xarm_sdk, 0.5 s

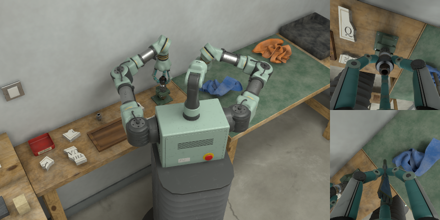R 573 -192 178, 46 3 -89, -66 -65 -37, 7, tips 0 -11 146, 10 6 146, -10 6 146. L 561 19 158, 0 0 -100, 93 -38 0, 35, tips 0 25 146, 23 -12 146, -22 -13 146. Base. Camera -965 295 1478, 69 -13 -71, -18 -98 0
right.set_servo_cartesian([572.6, -192.2, 177.7, -157.5, -16.5, -52.3])
right.set_gripper_position(40)
right.move_thumb(0.0, -11.2, 145.8)
right.move_index(9.9, 5.5, 145.9)
right.move_middle(-9.9, 5.7, 145.9)
left.set_servo_cartesian([561.0, 18.8, 158.4, -179.8, 0.0, 67.8])
left.set_gripper_position(209)
left.move_thumb(0.0, 24.6, 146.1)
left.move_index(22.6, -12.2, 146.3)
left.move_middle(-22.2, -13.3, 146.0)
base.move(0.0, 0.0, 0.0)

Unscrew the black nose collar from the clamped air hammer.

right.set_servo_cartesian([571.9, -192.3, 177.3, -157.5, -16.4, -52.3])
right.set_gripper_position(0)
right.move_thumb(0.0, 0.0, 140.0)
right.move_index(-5.0, -1.5, 136.9)
right.move_middle(5.0, -3.1, 136.8)
left.set_servo_cartesian([560.1, 18.4, 159.1, -179.9, -0.1, 139.2])
left.set_gripper_position(119)
left.move_thumb(0.0, 1.9, 134.9)
left.move_index(-7.4, 1.9, 128.3)
left.move_middle(6.0, 3.5, 128.7)
base.move(0.0, 0.1, 0.0)
